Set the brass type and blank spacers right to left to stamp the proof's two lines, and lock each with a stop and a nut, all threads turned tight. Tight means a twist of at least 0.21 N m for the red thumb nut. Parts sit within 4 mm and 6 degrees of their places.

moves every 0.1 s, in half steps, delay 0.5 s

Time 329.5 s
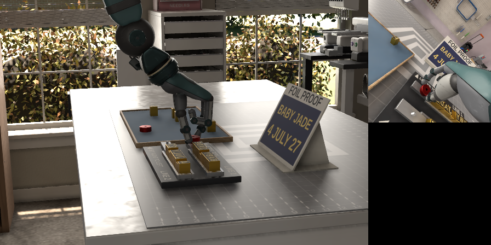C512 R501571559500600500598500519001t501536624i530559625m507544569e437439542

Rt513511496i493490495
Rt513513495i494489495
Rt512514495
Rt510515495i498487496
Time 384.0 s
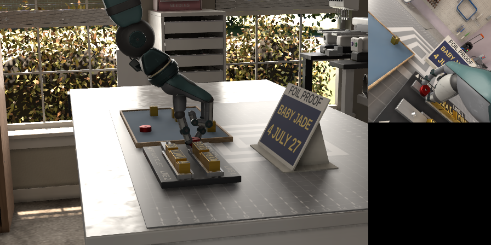C512 R501572559500600500598500519003t502534624i528560625m507544570e437439542

Rt516511497i495488496
hold
Rt512496501i497502500
Rt511492501i499505500
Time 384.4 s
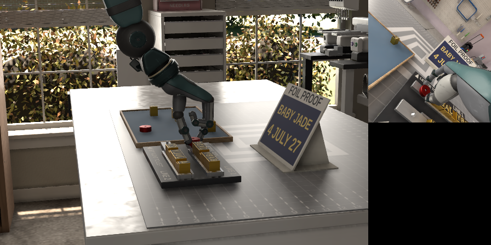C512 R502572559500600500598500519006t503532623i522562625m507544571e437439542

Rt510492501i500506500
Rt500497501i505503500
Rt490501500i510499500
Rt485505500i514495500
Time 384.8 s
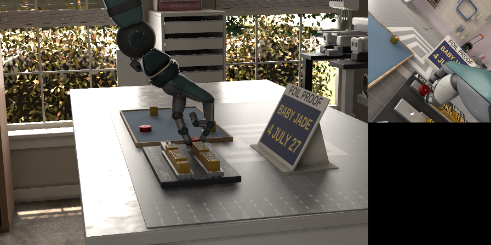C512 R502572558500600500598500519008t506531623i516563625m507544571e437440542

Rt486508500i512493500
Rt495509500i505492499
Rt504512499i497489498
Rt511514498i493486496
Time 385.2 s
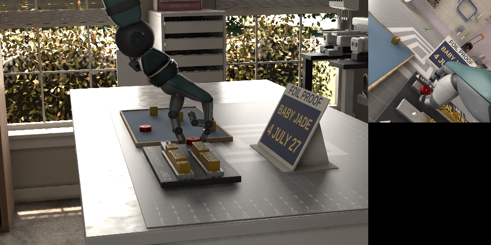C512 R501572559500600500598500519017t508524624i523568625m507544571e437439542

Rt512509499
Ri494490497
Rt512508499
Ri494490496
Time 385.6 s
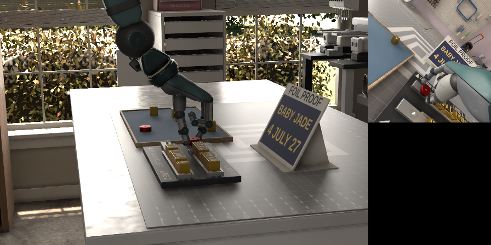C512 R501572559500600500598500519002t501534624i530559625m507544571e437439542

Rt513508498i494489495
Ri494490495
Rt514509498i494490496
Rt515510498i494489496
Ri495489496
Rt511511497
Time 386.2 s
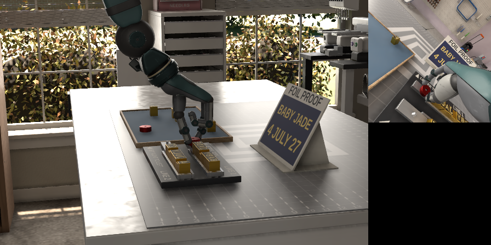C512 R501572559500600500598500519003t502534624i527560625m507544571e437439543

Rt509505499i499494497
Rt506496501i501502500
Rt506492501i502506500
Rt506494501i500505500
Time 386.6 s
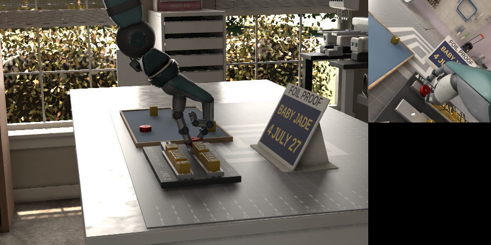C512 R502572559500600500598500519006t503532623i522562625m507544571e437440542

Rt505496500i497503500
Rt506498500i494502500
Rt506498500i494501500
Rt499500500i501500500
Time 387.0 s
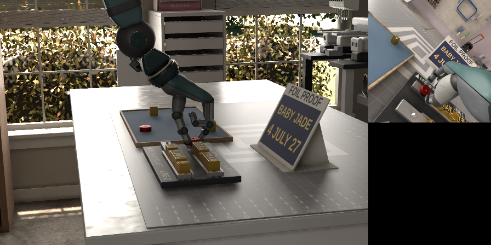C512 R501572559500600500598500519011t505529624i522564625m507544571e437439543

Rt500501500i501500500m500500502
Rt501501500i498501500m499500503
Rt503498500i497503500
hold
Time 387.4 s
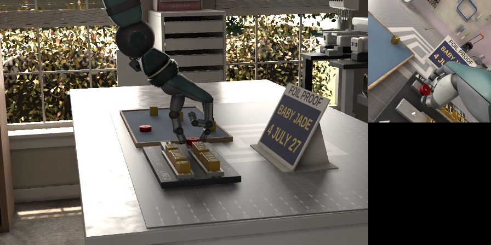C512 R501572559500600500598500519018t512524624i518569625m507544571e437439542

R499500503
hold
hold
Rt500502500i500498500
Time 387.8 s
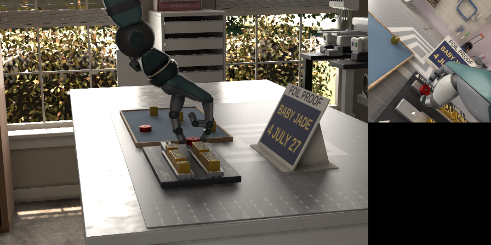C512 R501572559500600500598500519019t514524624i516570625m506544573e437439542

Rt500505500i500496500
hold
Rt500504500i500496500
Rt500503500i500496500
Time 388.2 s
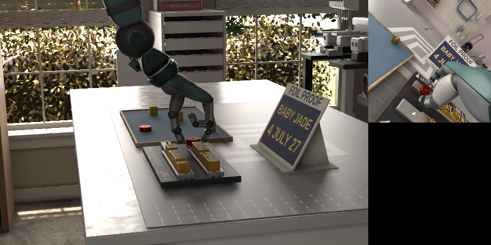C512 R501572559500600500598500519020t515523624i516571625m506544574e437439542

Rt500503500i500496500
Rt500499500i500499500
Rt500504499i500495499m500500499
Rt501510498i501490497m500500497
Rt501513497i501488496
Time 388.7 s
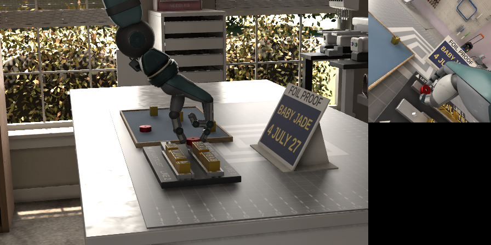C512 R501572559500600500598500519014t515527624i516567626m506544574e437439542

Rm500500497
Rt501513497i502488497m500500497
R500498500i502488497m500500497
Rm500500497
Rm500500497
hold
Rm500500497
hold
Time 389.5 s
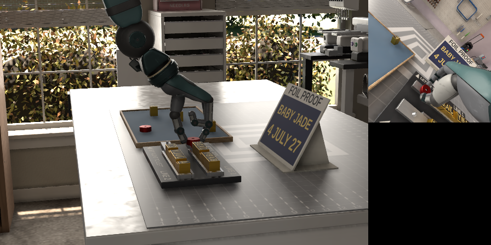C512 R501572559500600500598500519012t516528624i516565625m506544569e437439542

hold
Rt500512497m500501498
hold
hold
Rt501511497i501490497m500500501
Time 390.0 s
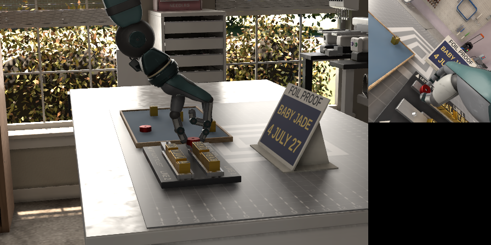C512 R501572559500600500598500519012t516528624i516565625m506544564e437439542

Rt500498500i500502500m500499503
Rt499495500i501505500
Rt495496500i506504500m500500503
Rt488501500i511500500m500500502
Rt485506500i514494500m500500502
Rt487508500i512492500m500500502
Rt496509500i504491499
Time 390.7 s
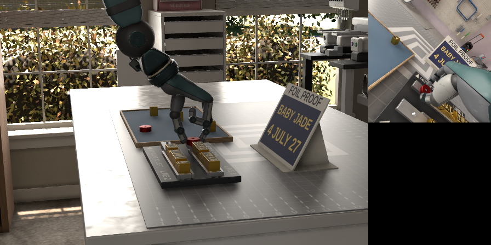C512 R501572559500600500598500519014t515527624i516567625m506544565e437439542

Rt505512499i496489498
Rt511514498i492486496m500500501
Rt513509499i494490497
Ri494491497m500500501
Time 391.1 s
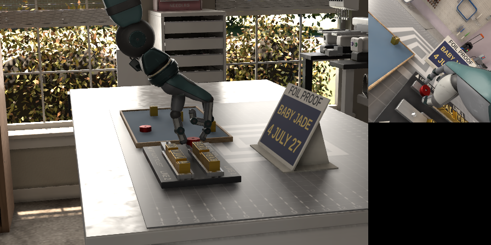C512 R501572559500600500598500519011t500529625i531564625m506544568e437439542

Rt513508499
Rt513509498i493491496m500500501
Rt515509498i493491496
R499500498500500500500t516510497i493491496
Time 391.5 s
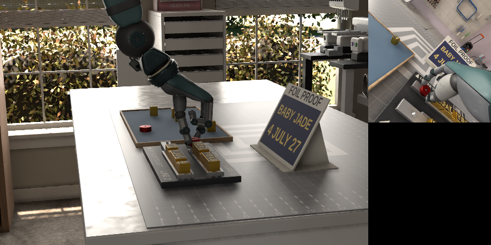C512 R501572559500600500598500519002t501535624i529558625m506544569e437439542

Rt517511497i493490496
Rt514513496i494490496
Rt514514496i495489496
Rt510499500i495503500
Rt508497500i497505500
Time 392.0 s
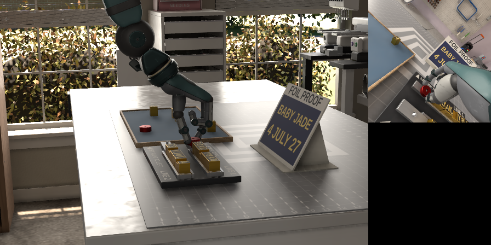C512 R501572560500600500598500520006t503531624i525560625m506544570e437439543

Rt507496500i499506500
Rt499497500i502503500
Rt491500500i509500500
Rt485504500i514496500
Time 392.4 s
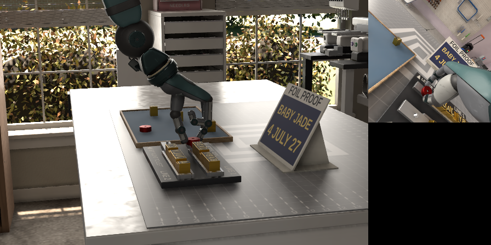C512 R501572560500600500598500520011t509528624i517564625m506544570e437439543

Rt485508500i514493500
Rt492509500i508492499
Rt502511499i500490498
Rt509514499i493487497
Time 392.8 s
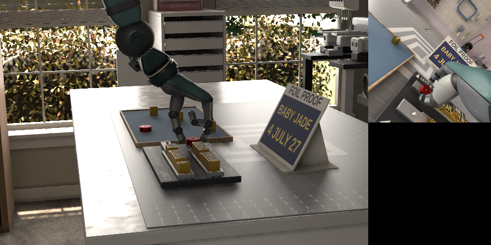C512 R501572559500600500598500519018t514524624i517569626m506544570e437439542

Rt511513498i492486496
Rt512508499i494490497
Ri495491497
Rt512508499i494491496
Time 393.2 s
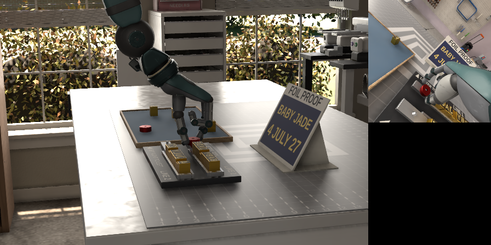C512 R501572559500600500598500519007t499532625i532562625m506544570e437439542

R500500500t512509498
Rt513509498i494491496
hold
Rt515510498i495491496
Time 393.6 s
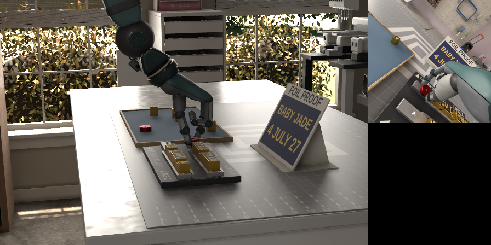C512 R501572559500600500598500519002t501534624i529558625m506544570e437439542

hold
Ri496491496
Rt511508499i498493497
Rt507500501i500501500
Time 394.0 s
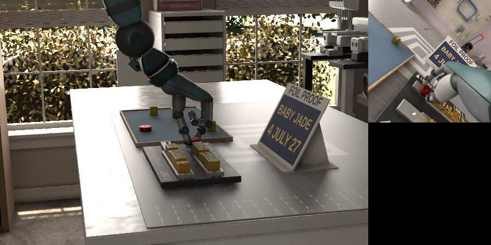C512 R501572560500600500598500520004t501533623i525560625m506544570e437439543

Rt505494501i502507500
Rt505494501i500507500
Rt505495500i497506500
Rt507496500i493504500
Rt509497500i493502500
Rt499500500i501500500
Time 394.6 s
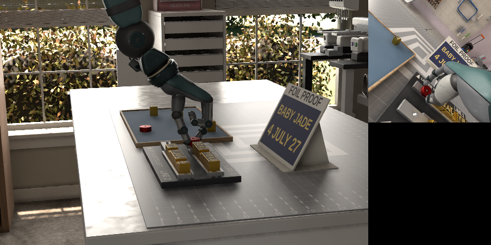C512 R501572560500600500598500520008t503530624i524562625m506544570e437439543

Rt499501500i501500500m500500502
Rt502500500i497500500m500499504
hold
Rt504496500i496504500
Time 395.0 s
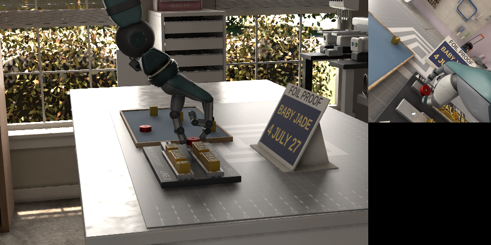C512 R501572559500600500598500519018t510524624i520569625m506544570e437439542

R500502500m500500501
hold
R500498500
R500490500
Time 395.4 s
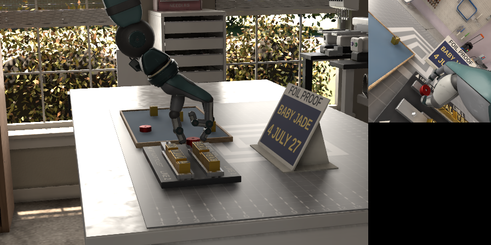C512 R501572559500600500598500519018t513524624i517570625m506543573e437439542

R500482500
R493472499
R483460496
R465462493
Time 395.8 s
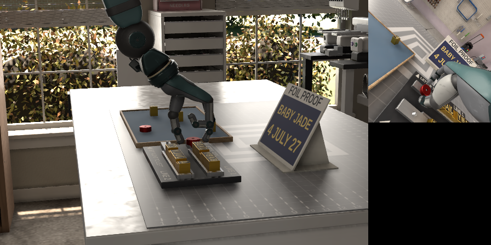C512 R501572559500600500598500519023t515520624i515573625m506543574e437439542

R440480485
R429494483
R436500485
R455500490
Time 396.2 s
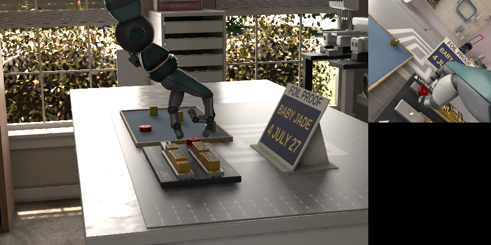C512 R500566559500600500598500519023t515520624i515574625m506543574e436433542

R479502496
R495500498501500502500
hold
hold
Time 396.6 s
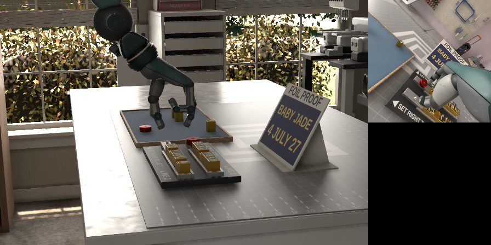C512 R488563556501600500598499519023t515520624i515574625m506543574e434426541

B503500500
R500500500500500500500 B512500500
B525500500
B538500500
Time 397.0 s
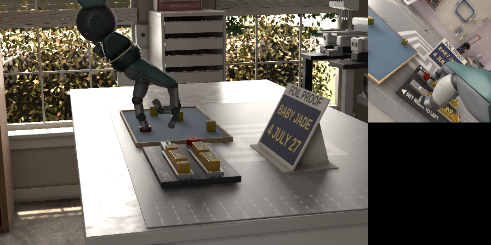C512 R484563555500600500598500519023t515520624i515574625m506543574e433425541

B549500500
B557500500
B561500500
B561500500
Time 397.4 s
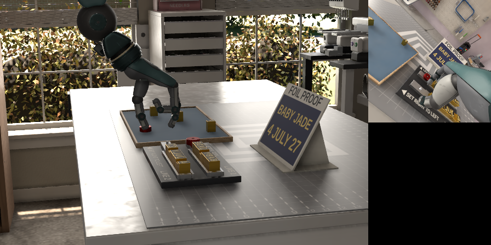C512 R483563557500600500598500519023t515520624i515574625m506543574e432426546

B559500500
R500500500 B553500500
B543500500
B531500500
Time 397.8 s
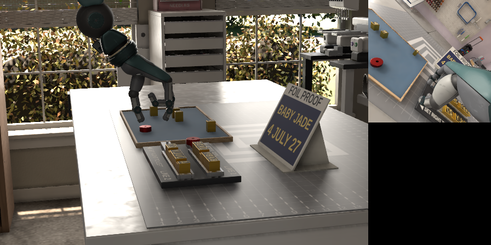C512 R479563583500600500598500519023t515520624i515574625m506543574e428426569

B517500500
hold
hold
hold
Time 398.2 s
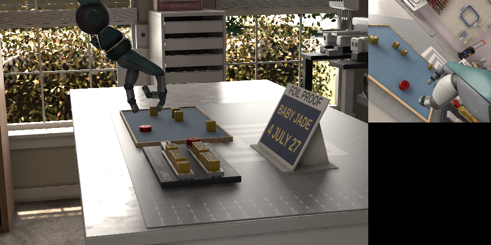C512 R474563606500600500598500519023t515520624i515574625m506543574e424426592

hold
hold
R499518503
R500538500
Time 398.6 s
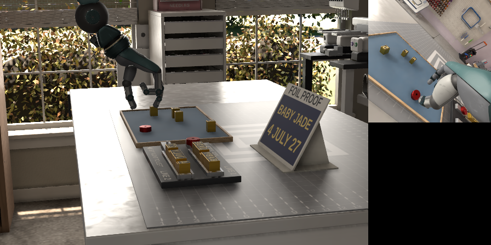C512 R474563609500600500598500519023t515520624i515574625m506543574e423426596

R500552500
R501552502t500502500i500498500
R498540501t500505500m500500499
R498524501i500497500m500501500
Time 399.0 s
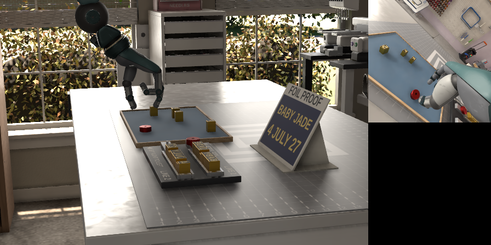C512 R474564610500600500598500519023t515520624i515574625m506543574e423427596

R500512500t500504500i500497500m500500501
R500506500t500504500m500500501
Ri500497500
R500500500t500503500
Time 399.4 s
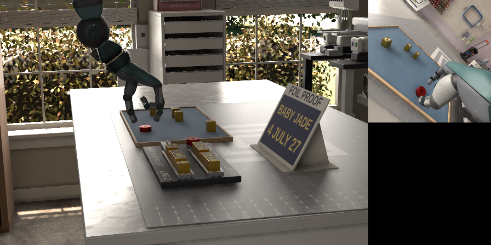C512 R473575610500600500598500519021t515522624i515572625m506543574e426436597

Rt500504500i500497500
Rt500501500i500502500
Rt500503499i500497499m500500499
Rt501506498i501492498m500500497
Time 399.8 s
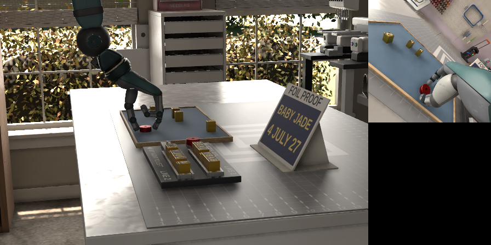C512 R473577610500600500598500519015t515527624i516570625m506543575e426438597

R500498500t501510497i501489498
R500488500m500500497
R500474500t500510498i501490498m500500497
R500458500m500500497
R504446500m500500497
R516450502t501511497m500500497
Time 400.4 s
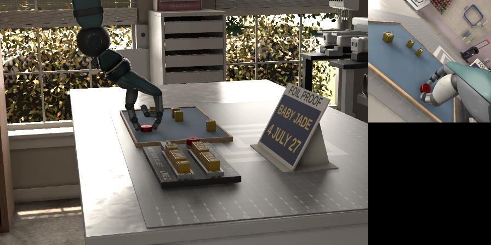C512 R473577610500600500598500519011t516529624i516567625m506544572e426438597

R527462502
R520480501i501490498m500500497
hold
Rt501510497m500500497
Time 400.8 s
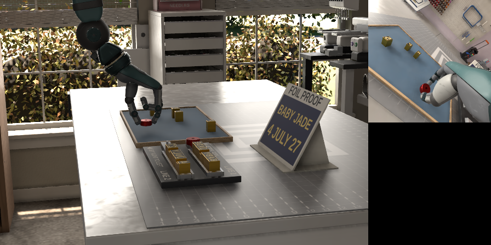C512 R474568610500600500598500519011t515530624i516567625m506544569e424430596

hold
B499500500
Ri502489497m500501499 B493500500
B481500500
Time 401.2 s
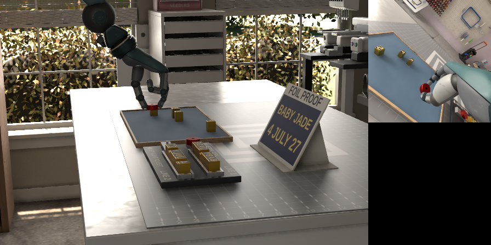C512 R478563610500600500598500519011t515530624i515568625m506544565e423427596

B467500500
B455500500
B446500500
R500500500 B440500501
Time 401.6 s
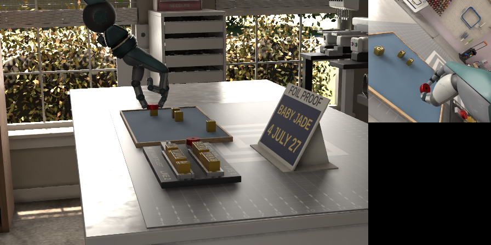C512 R478563609500600500598500519011t515530624i515568625m506544563e424427595

B438500501
B439500500
B444500500
B452500500
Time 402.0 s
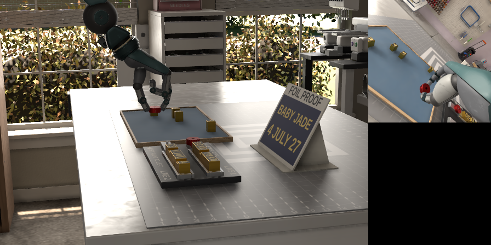C512 R481563591500600500598500519011t515530624i516567625m506545563e427427577

B463500501
B475500500
B489500500
hold
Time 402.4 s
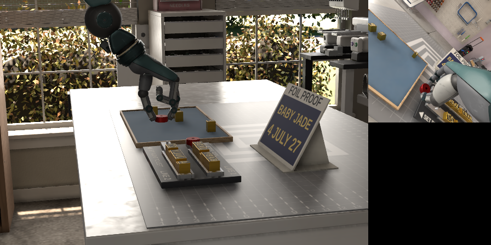C512 R485563569500600500598500519011t515530624i516567625m506545563e432427552

hold
hold
hold
hold
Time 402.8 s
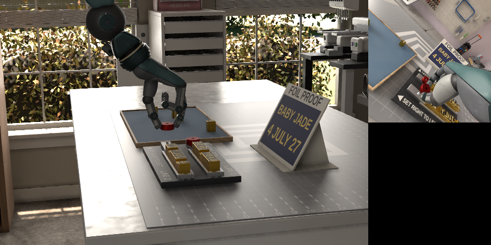C512 R488563555500600500598500519011t515530624i516567625m506545563e434427541

hold
hold
R500504500
R499512498
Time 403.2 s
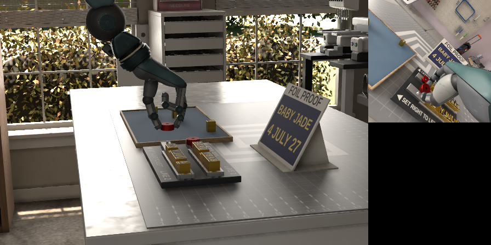C512 R488563555500600500598500519011t515530624i516567625m506545563e434427541

R498520501
R499524503
R498520501
R500512500
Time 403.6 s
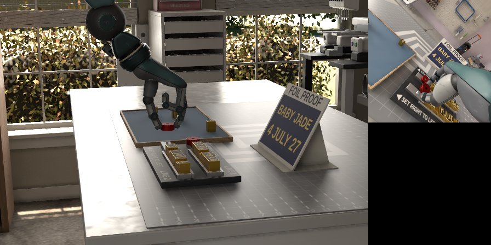C512 R488564555500600500598500519011t515530624i516567625m506545563e434427541

R500508500
R500508500
R500508500
R500508500
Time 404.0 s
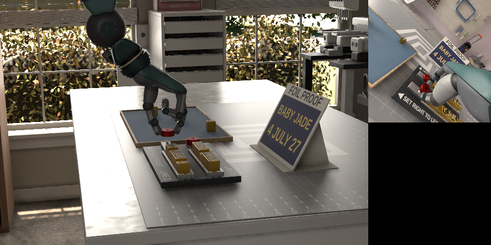C512 R488568555500600500598500519011t515530624i516567625m506545563e435431541

R500506500
R500504500
R500502500
Rt502511497
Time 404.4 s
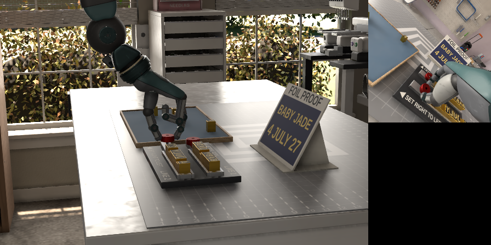C512 R488570555500600500598500519011t515530624i516567625m506545563e436433541

hold
hold
Rt501506499i500495499
Rt499500500i500499500
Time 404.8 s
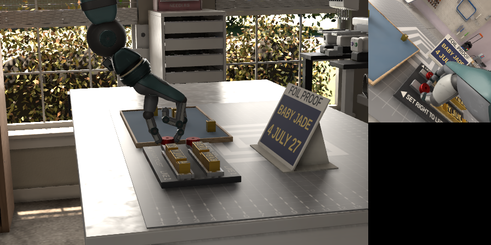C512 R488571555500600500598500519011t515530624i516566625m506545563e436434541

Rt500498500i500502500
Rt500496500i500504500
hold
Ri500502500
Rt500497500m500499505
Rt500497500m500498507
R498500501t500497500i500501500m500498508
R500500504500498500500m500500506
R500500506m500501504
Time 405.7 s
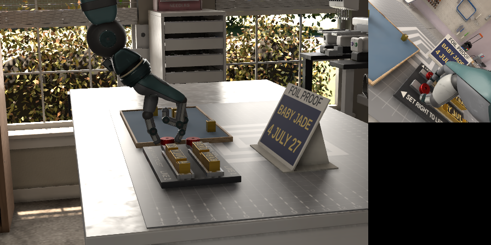C512 R488571555500600500598500519017t515525624i516571625m506545563e436434541

Rm500501503
R498500501
hold
hold
